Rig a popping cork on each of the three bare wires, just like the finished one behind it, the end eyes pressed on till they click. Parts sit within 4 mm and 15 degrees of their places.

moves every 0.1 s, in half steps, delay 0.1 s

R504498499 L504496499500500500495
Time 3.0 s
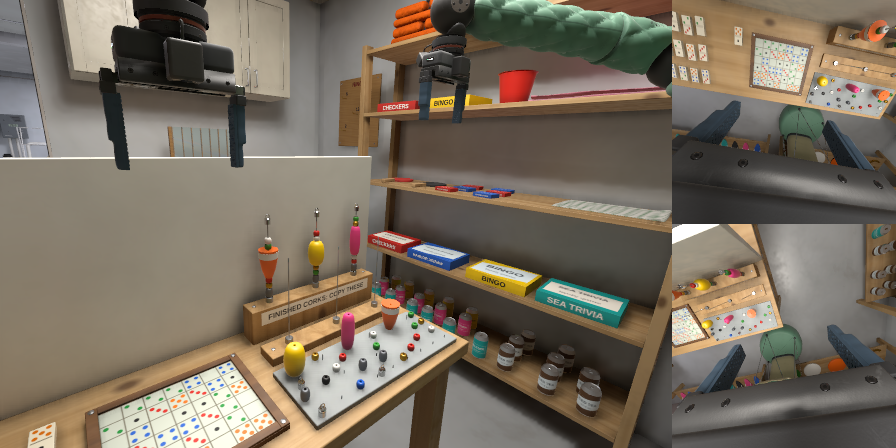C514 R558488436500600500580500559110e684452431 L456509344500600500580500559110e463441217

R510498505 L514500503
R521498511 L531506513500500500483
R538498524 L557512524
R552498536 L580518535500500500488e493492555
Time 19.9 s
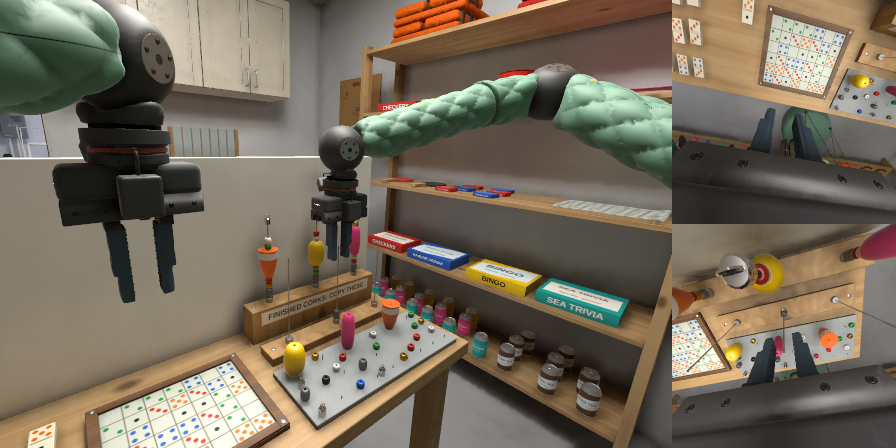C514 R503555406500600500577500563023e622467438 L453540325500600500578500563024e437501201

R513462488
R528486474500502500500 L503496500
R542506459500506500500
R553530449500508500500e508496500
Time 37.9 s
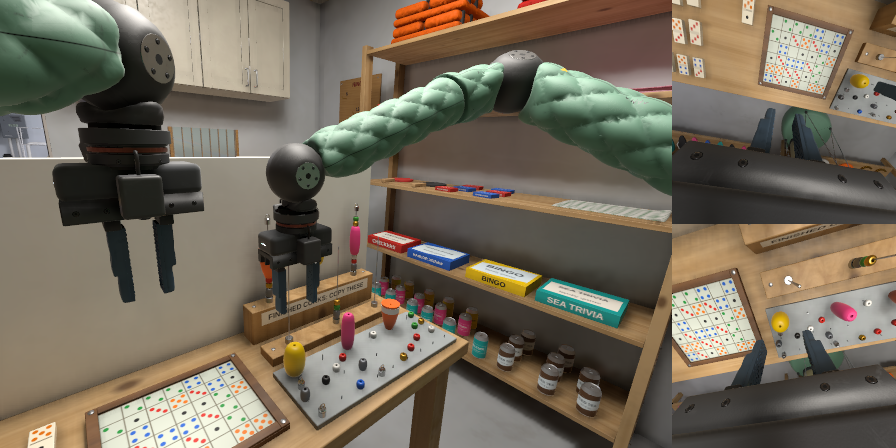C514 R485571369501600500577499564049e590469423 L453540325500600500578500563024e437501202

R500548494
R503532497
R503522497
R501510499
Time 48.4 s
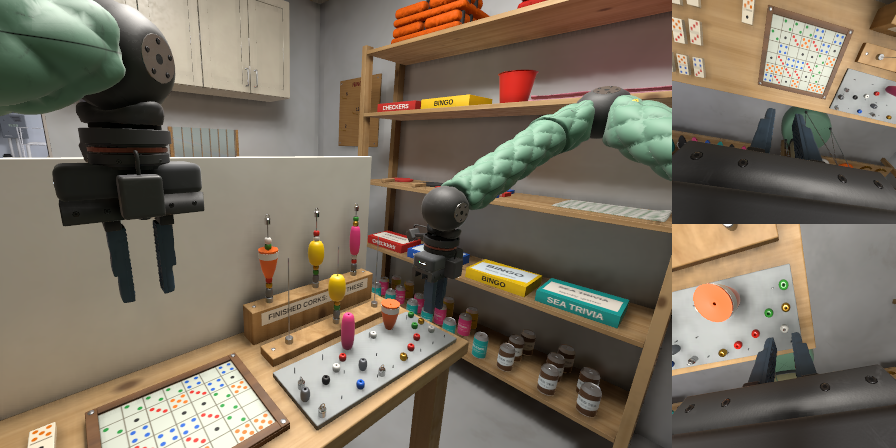C514 R554588403500600500577500564022e659479448 L453540325500600500578500563024e437501201

R503508500
R503502500
hold
hold
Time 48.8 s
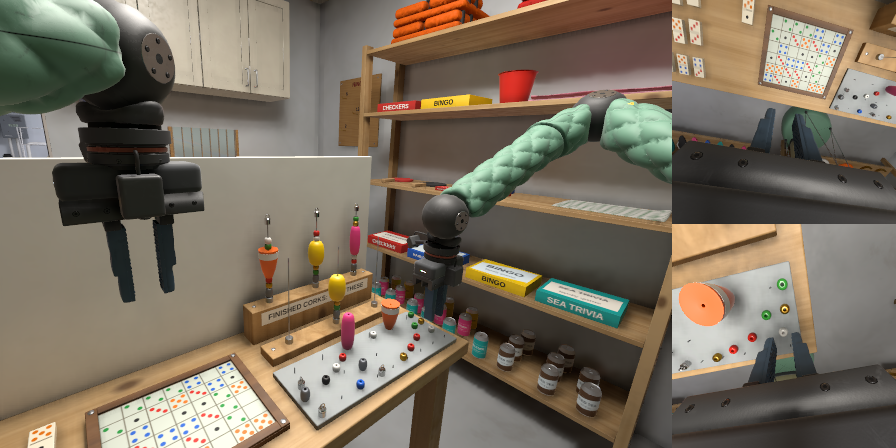C514 R555589403500600500577500564022e659480449 L453540325500600500578500563024e437501201

R501512499
R501526499
R501534499
R500532500
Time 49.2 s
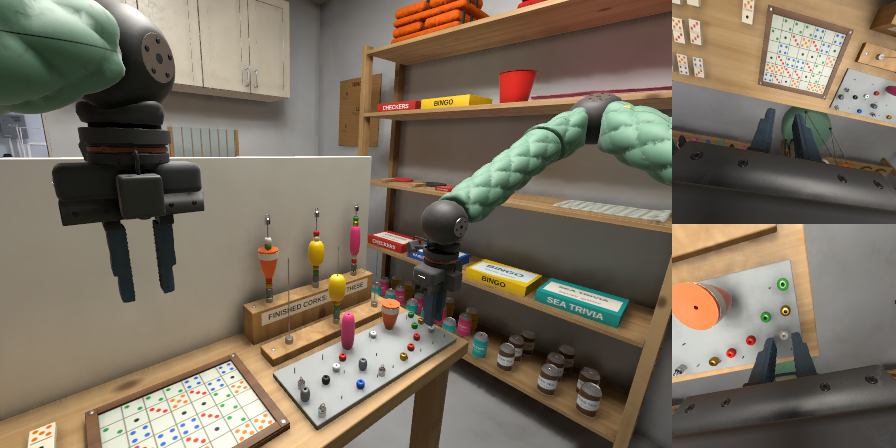C514 R554594402500600500577500564022e657483450 L453540325500600500578500563024e437501201

R501526499e480516505
R503514500e486508502
R503504500
R503500500
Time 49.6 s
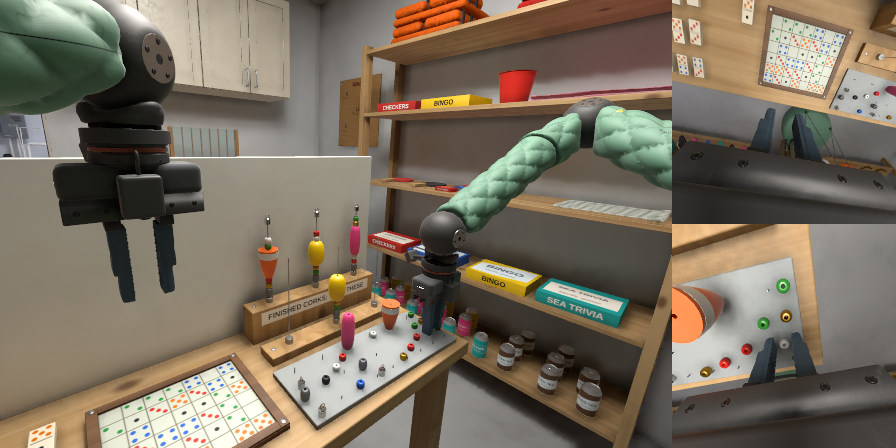C514 R554598402500600500577500564022e656484450 L453540325500600500578500563024e437501201

hold
R503498500500500500478
hold
hold
hold
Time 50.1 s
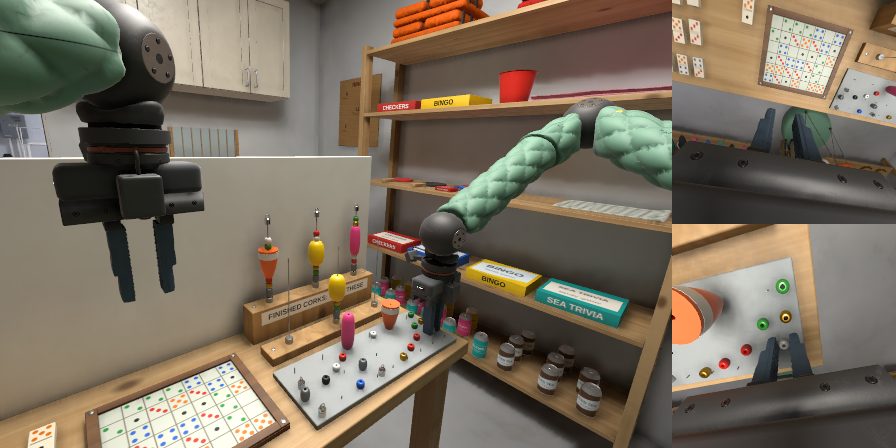C514 R554598403500600500577500564013e656484450 L453540325500600500578500563024e437501201

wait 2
R501482499
R501466499
R499442499
R493424501e508468488
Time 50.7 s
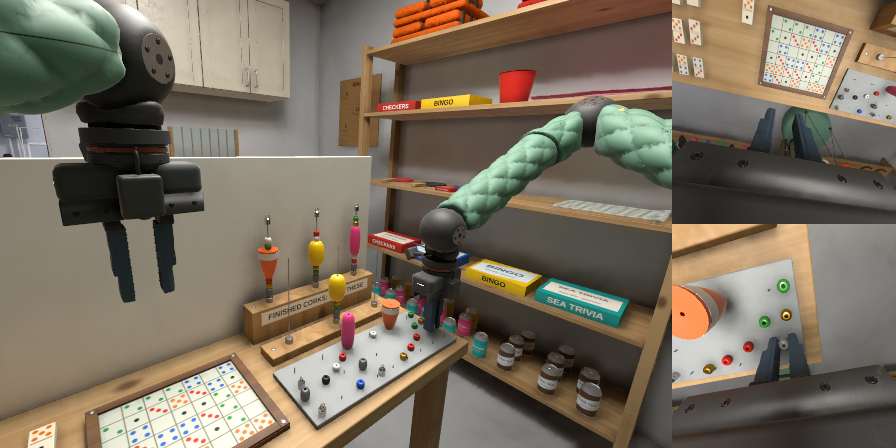C514 R554594402500600500577500564012e658482449 L453540325500600500578500563024e437501201

R480408502e499460484
R464398503e489458483
R450402502e474462483
R440406503e461466484
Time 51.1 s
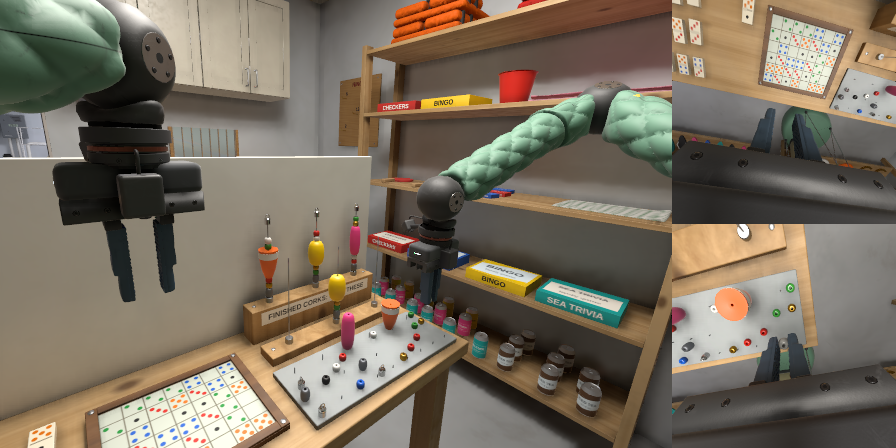C514 R549575403500600500577500564012e657473445 L453540325500600500578500563024e437501201

R432412505e447468483
R426422505e440474484
R416426506e429478484
R413434506e423484484
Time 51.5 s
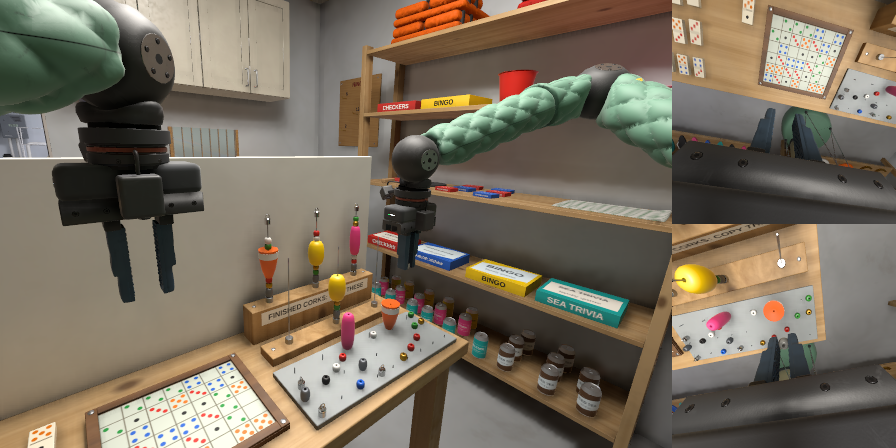C514 R534558404500600500577500564012e647466442 L453540325500600500578500563024e437501201

R410440509e419488482
R412450507e416494482
R416460506e417500483
R426472505e424506485
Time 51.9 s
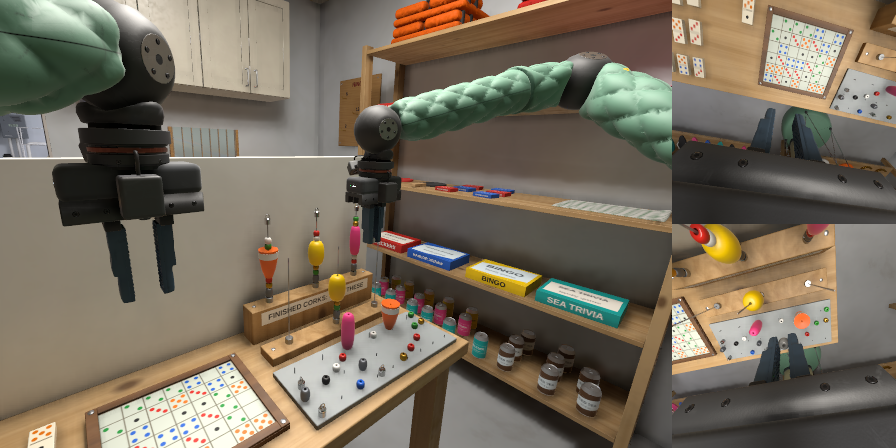C514 R515547405501600500577500564012e632462438 L453540325500600500578500563024e437501201

R443486503e437512490
R460498504e449516495
R480508502e466514498
R494512500
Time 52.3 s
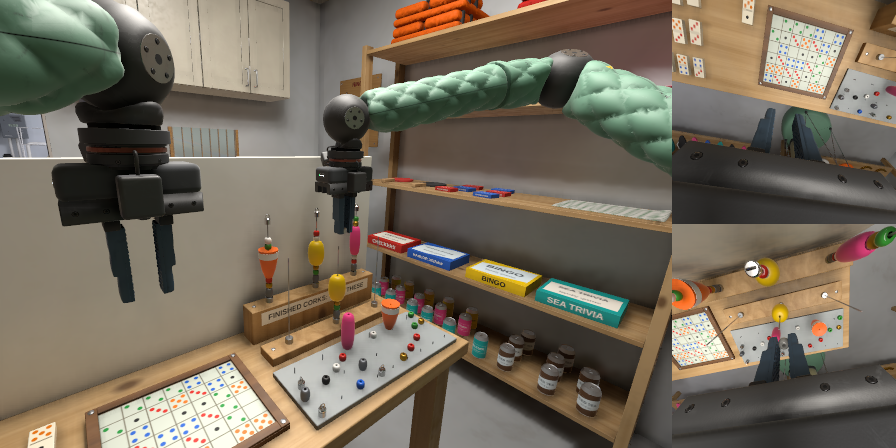C514 R503545406500600500577500564012e624463436 L453540325500600500578500563024e437501201

R503508500
hold
hold
hold
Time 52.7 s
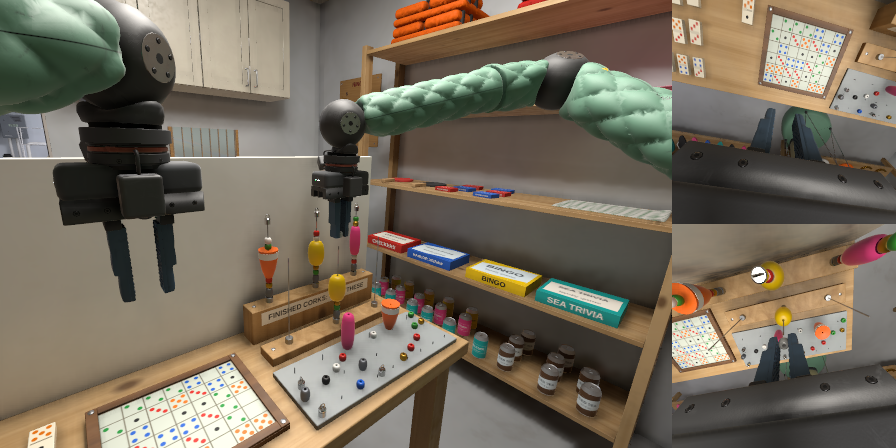C514 R503547406500600500577500564012e623464436 L453540325500600500578500563024e437501201

R501510499
R501522499
R501524499
R503518500
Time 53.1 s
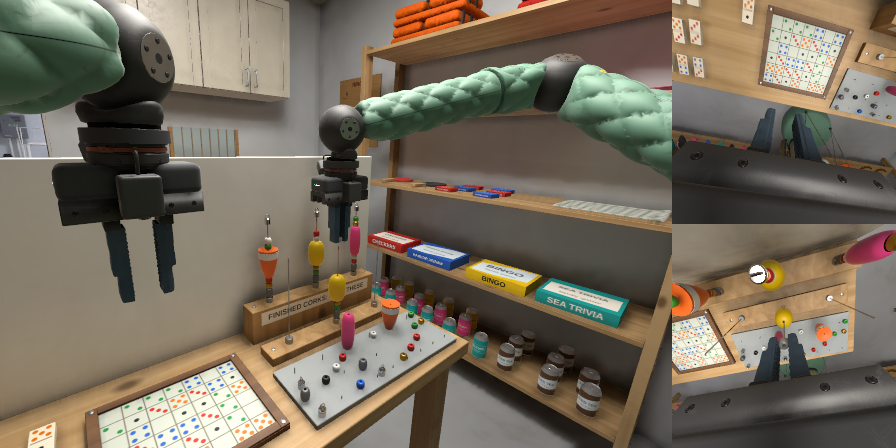C514 R503551406500600500577500564012e622466437 L453540325500600500578500563024e437501201

R504518499
R504522499
R501530499e479518503
R501540499e477522505
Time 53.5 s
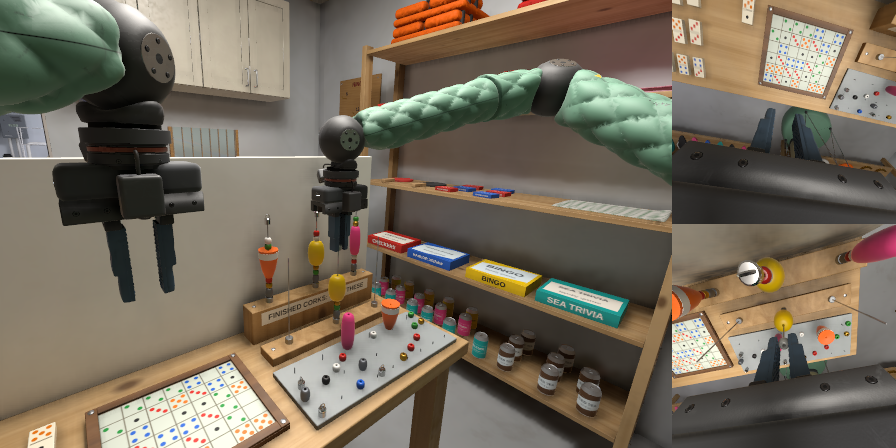C514 R503556406500600500577500564012e621468438 L453540325500600500578500563024e437501201

R503540500e478524506
R503536500e481526506
R503518500
hold
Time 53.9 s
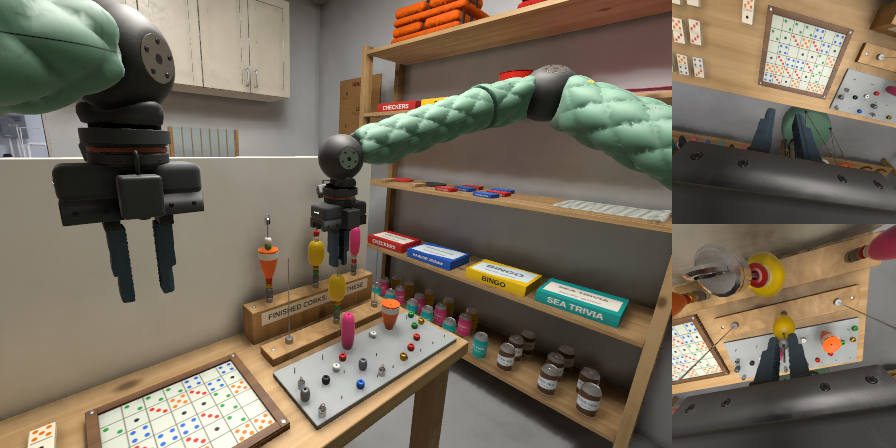C514 R503564406500600500577500564012e620471439 L453540325500600500578500563024e437501201

hold
hold
R501498499500500500510
hold
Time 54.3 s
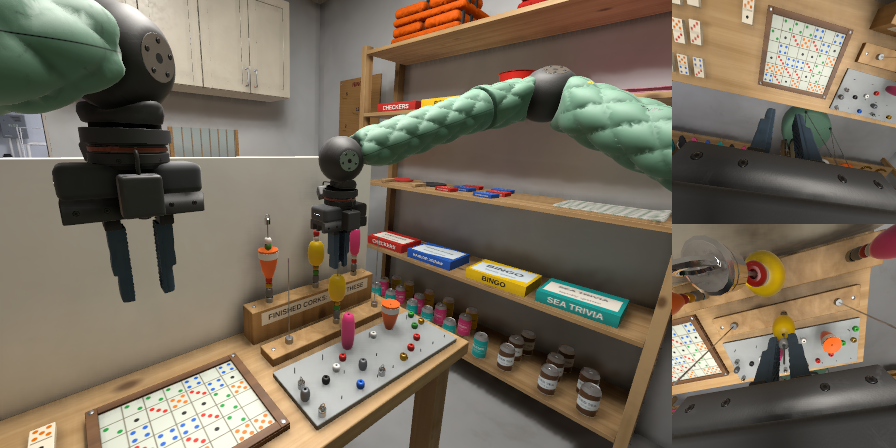C514 R503563406500600500577500564012e620471438 L453540325500600500578500563024e437501201

hold
hold
R504496499
hold
hold
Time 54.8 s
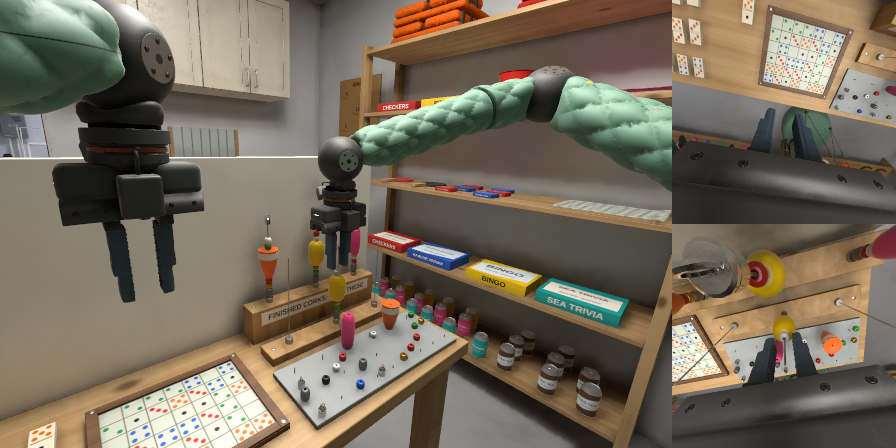C514 R503564406500600500577500564022e620471438 L453540325500600500578500563024e437501201

hold
R503476500
R503454500
R503434500e500482492
R504434499e502480490
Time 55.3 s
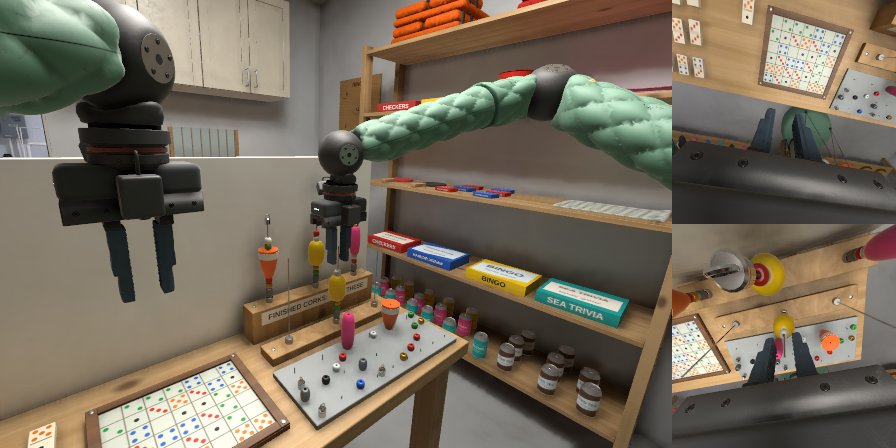C514 R503558406500600500577500564022e621468438 L453540325500600500578500563024e437501201

R517448495e509484495
R534468490e520492501
R562490484e538496509
R586508479e553500514
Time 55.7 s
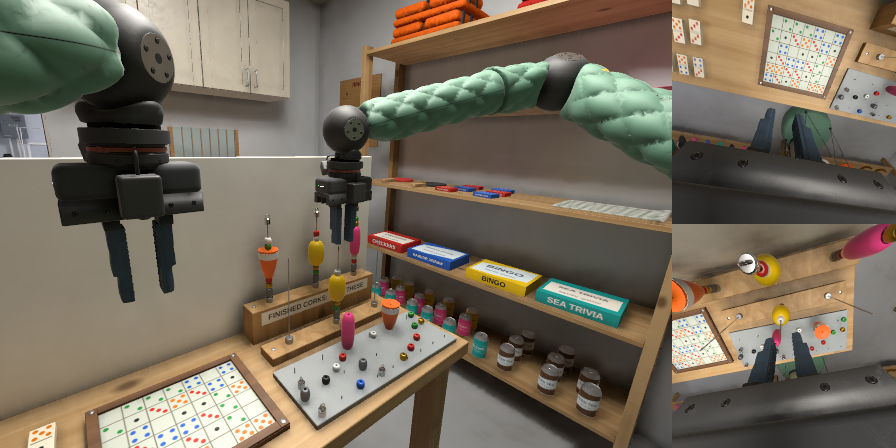C514 R507549405500600500577500564022e628464437 L453540325500600500578500563024e437501201

R603528474e564506517
R605542472e560514518
R598558473e551522521
R589570476e541528522
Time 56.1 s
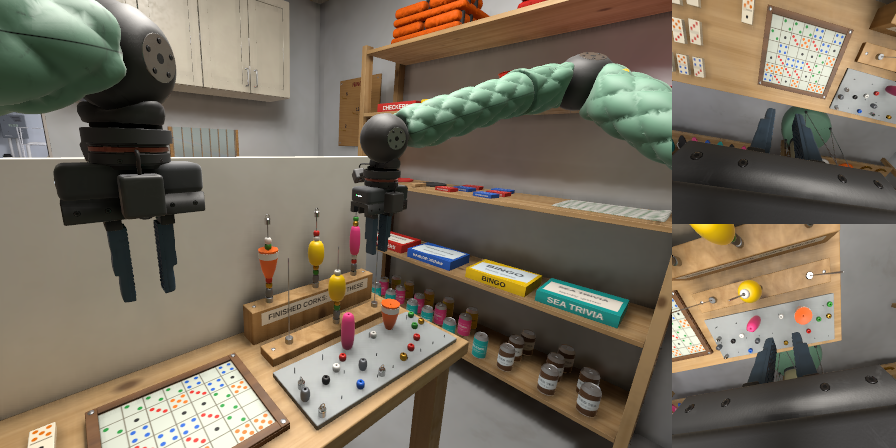C514 R529557399500600500577500564022e643464441 L453540325500600500578500563024e437501201

R577584478e527536521
R563590483e512542522
R547592487e498542521
R533584492e484540518
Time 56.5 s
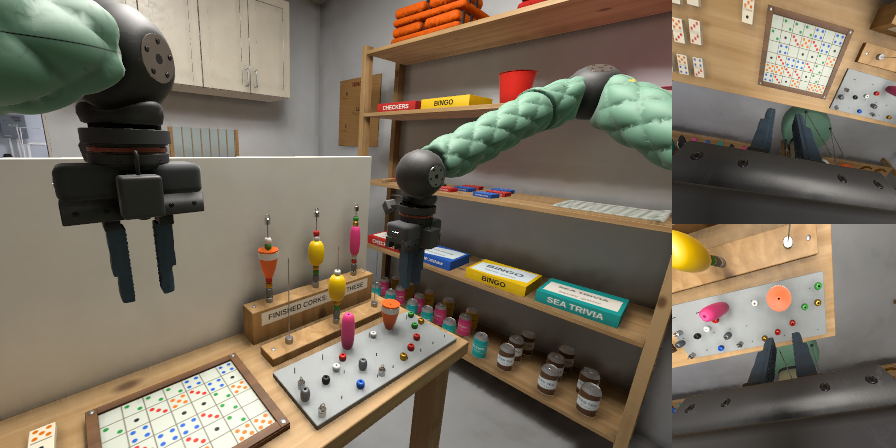C514 R541574396500600500577500564022e648471445 L453540325500600500578500563024e437501201

R517566495
R510552496
R504536499
R504522499
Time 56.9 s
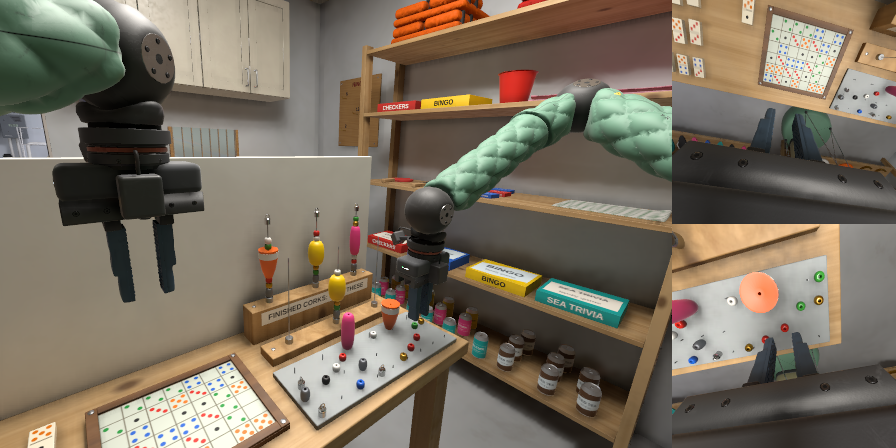C514 R544587395500600500577500564022e645477447 L453540325500600500578500563024e437501201

R503510500
hold
hold
hold
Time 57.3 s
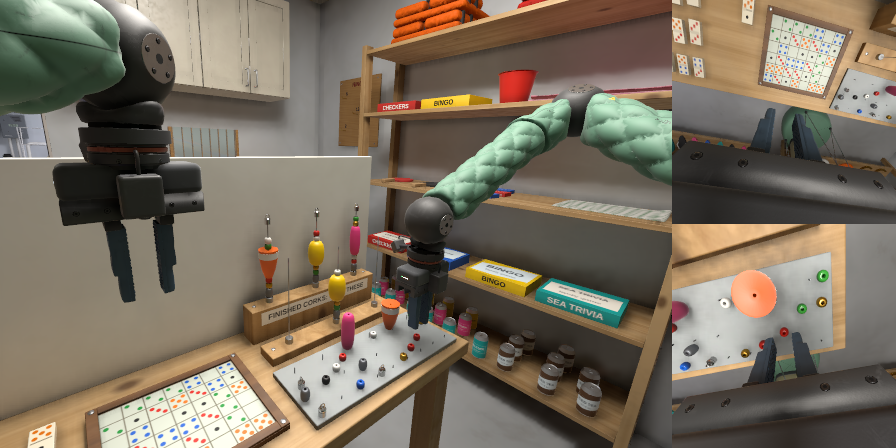C514 R544590395500600500577500564022e645478447 L453540325500600500578500563024e437501201

R503512500
R503526500
R503532500e480520505
R503530500e480518505
R501522499e483516505
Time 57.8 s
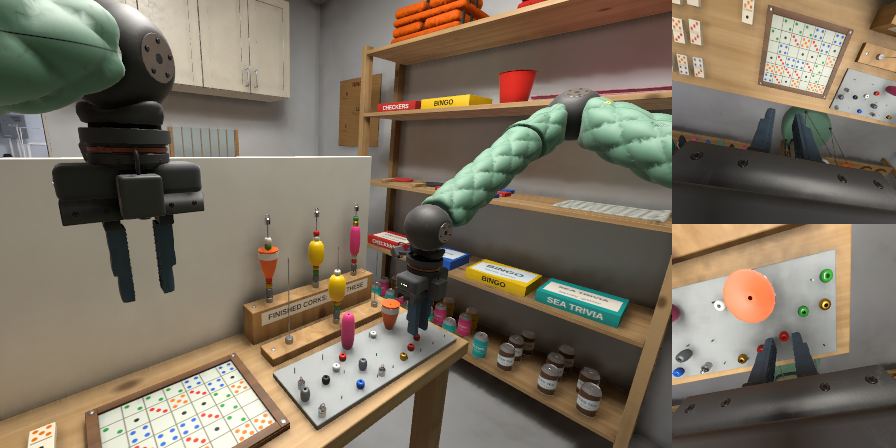C514 R544595395500600500577500564022e642481448 L453540325500600500578500563024e437501201

R503514497e484516504
R503508500e489510502
R503502500
hold
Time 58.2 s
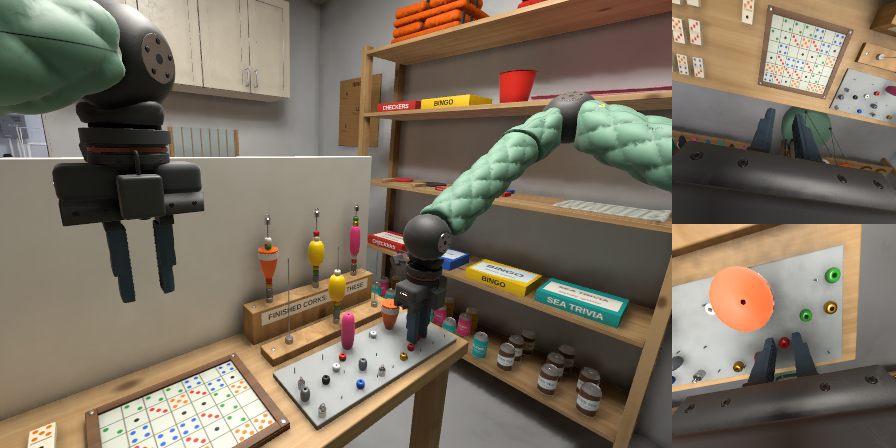C514 R544598395500600500577500564022e641481448 L453540325500600500578500563024e437501201

R503498497500500500478
hold
R503498500
hold
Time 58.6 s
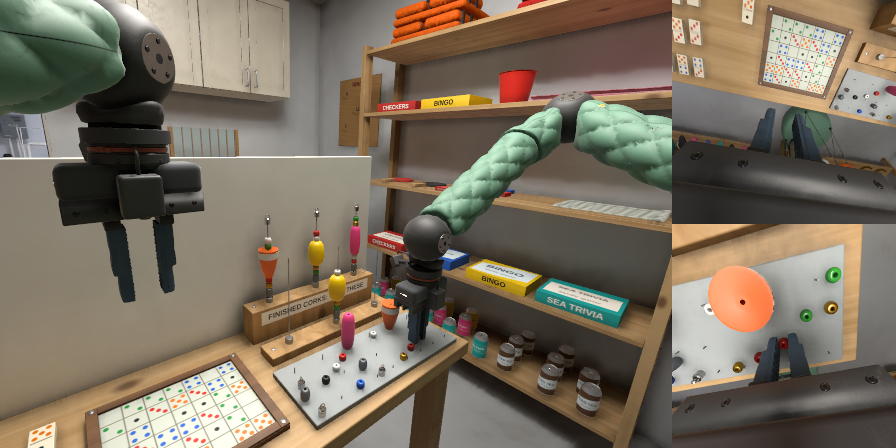C514 R544598395500600500577500564012e641481448 L453540325500600500578500563024e437501201

hold
hold
R501480499
R501462499
R499436501
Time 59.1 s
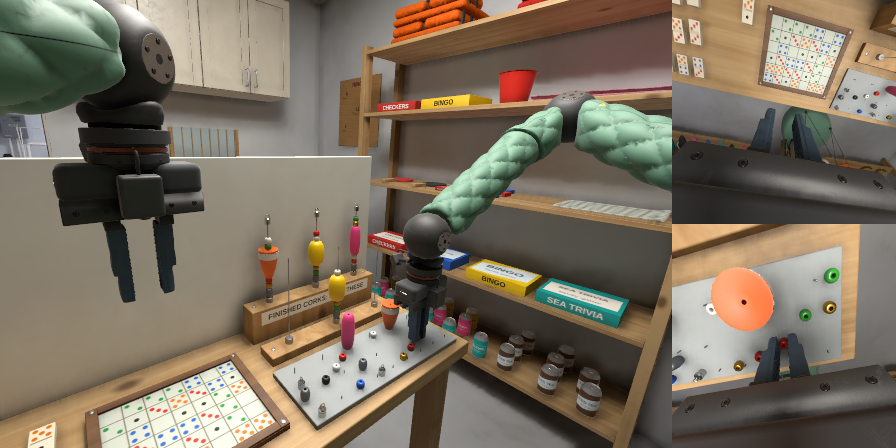C514 R544595395500600500577500564012e642480448 L453540325500600500578500563024e437501201

R491418502e513466488
R478398506e509458483
R467394508e499460482
R454392512e488464481
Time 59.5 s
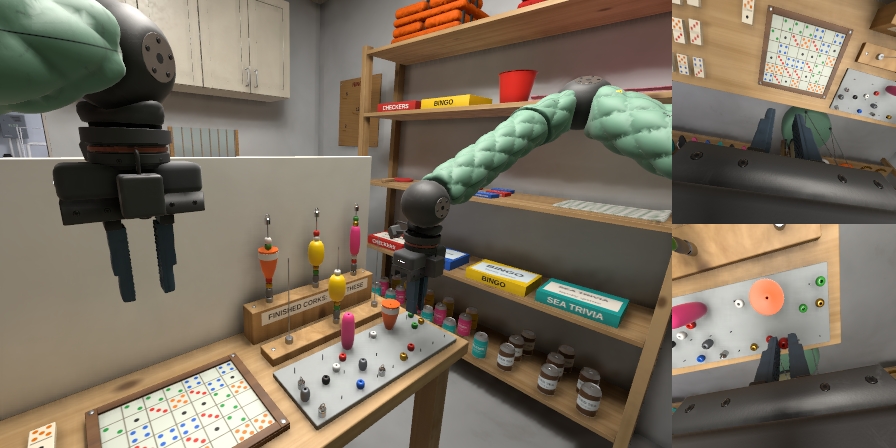C514 R540576396500600500577500564012e646471444 L453540325500600500578500563024e437501201

R444400516e475470482
R431406519e460474483
R424416521e450480483
R417424522e439486483
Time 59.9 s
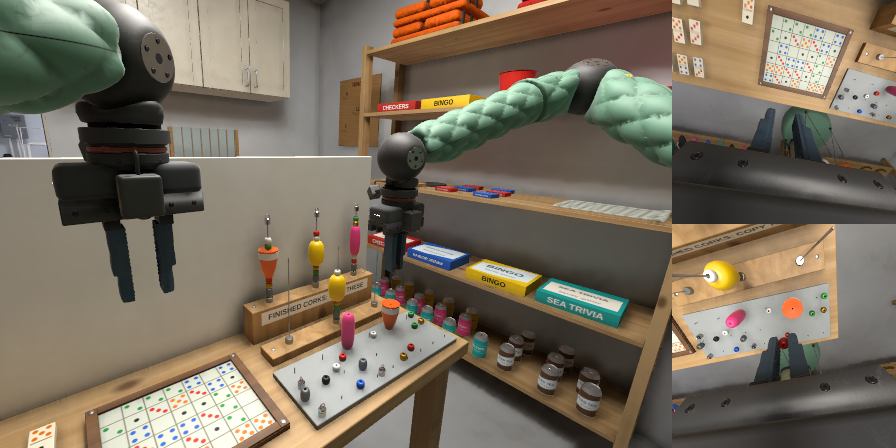C514 R526557400500600500577500564012e640465440 L453540325500600500578500563024e437501201

R415430523e433492483
R420446522e433498486
R427458521e433502486
R441478516e441508489
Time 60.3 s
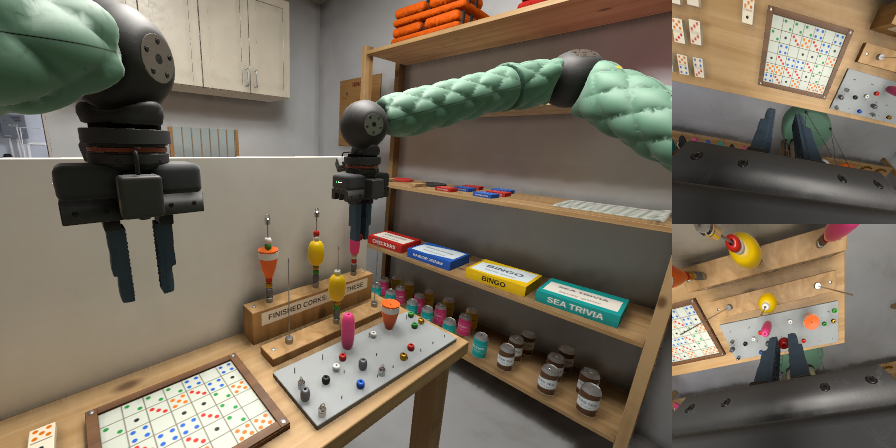C514 R509546404501600500577500564012e629462437 L453540325500600500578500563024e437501201

R454494512
R477508507
R494512503
R503508500
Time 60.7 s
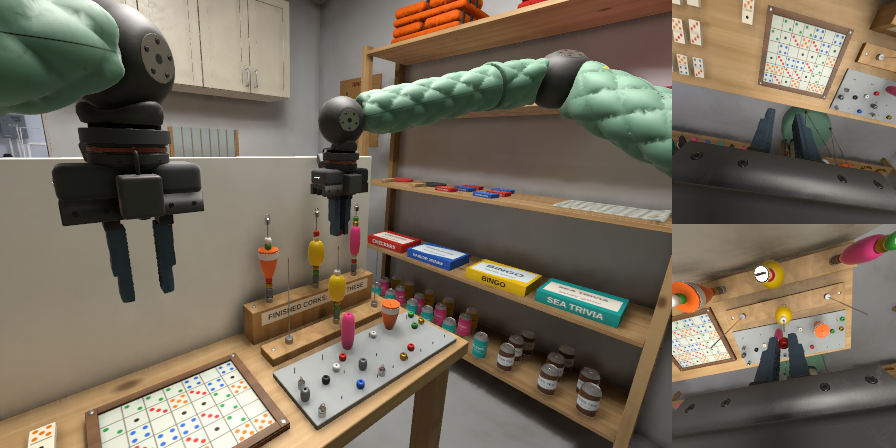C514 R503547406501600500577500564012e623464436 L453540325500600500578500563024e437501201

hold
R503498500
hold
hold
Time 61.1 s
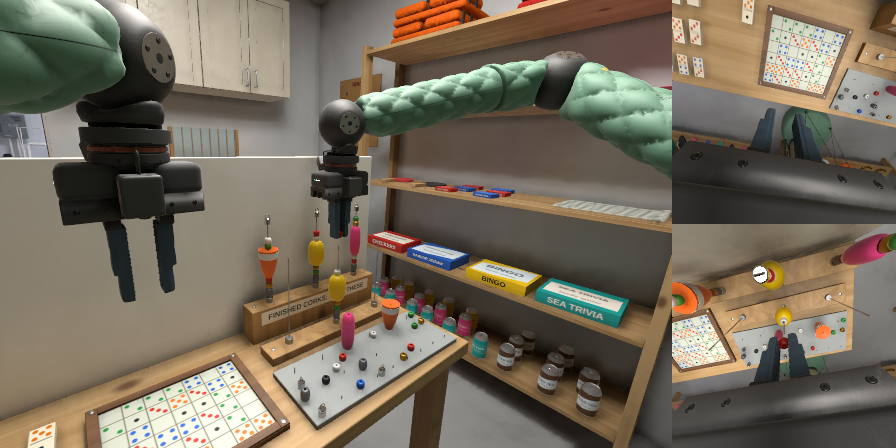C514 R503547406500600500577500564012e623464436 L453540325500600500578500563024e437501201

hold
R504508499
R504520499
R504522499
R504518499
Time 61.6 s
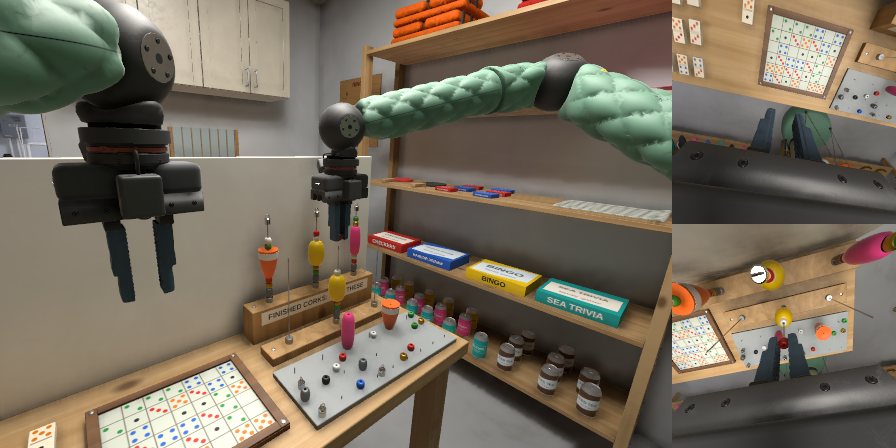C514 R503551406500600500577500564012e623466437 L453540325500600500578500563024e437501201

R504518499
R503522500e483514502
R501532499e481518503
R501540499e478524506
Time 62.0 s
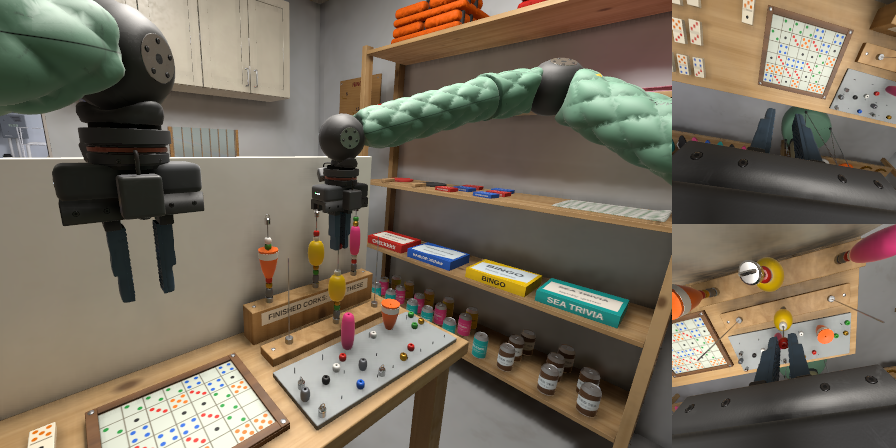C514 R503555406500600500577500564012e621467437 L453540325500600500578500563024e437501201

R503542500e480526508
R503532500
R504518499
hold
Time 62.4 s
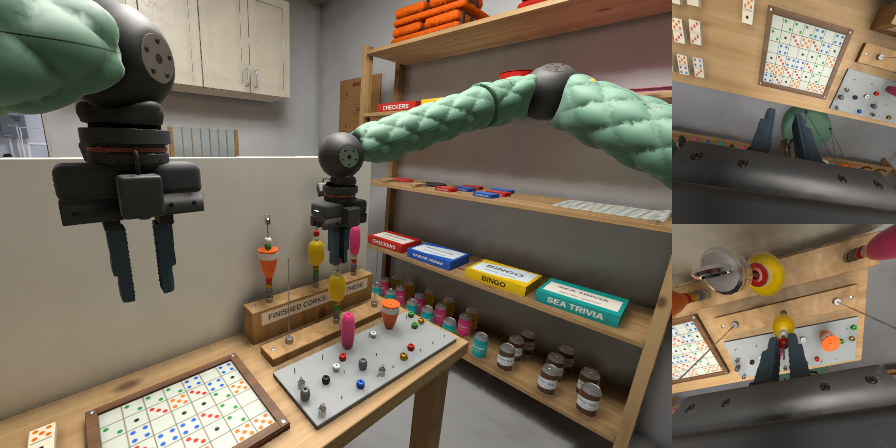C514 R503563406500600500577500564012e620470438 L453540325500600500578500563024e437501201

hold
hold
R501496499500500500510
hold
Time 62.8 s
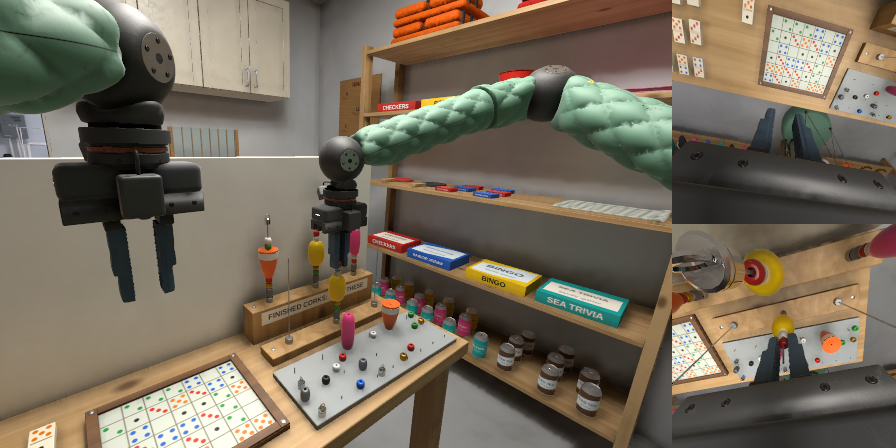C514 R503563406500600500577500564012e620470438 L453540325500600500578500563024e437501201

hold
hold
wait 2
R503476500
R503454500
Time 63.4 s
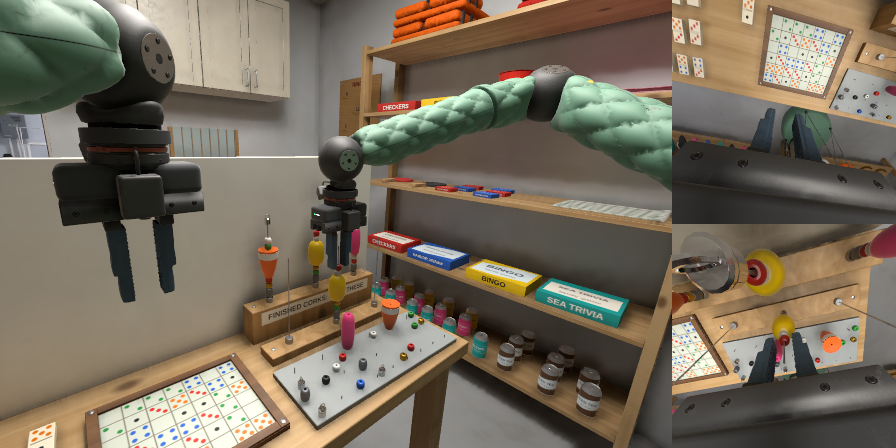C514 R503563406500600500577500564022e620470438 L453540325500600500578500563024e437501201

R503436500
R503436497500500500497e501480489
R502448485500502500500
R499466463
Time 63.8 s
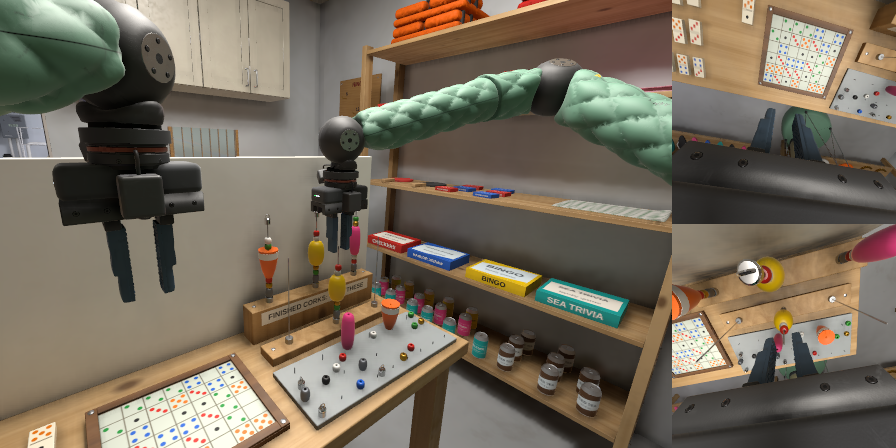C514 R503551406500600500577500564021e622464436 L453540325500600500578500563024e437501201

R496486433500508500500
R494496408500512500500e453482475
R492510391500516500500e441480467
R493518385500516500500e435484464
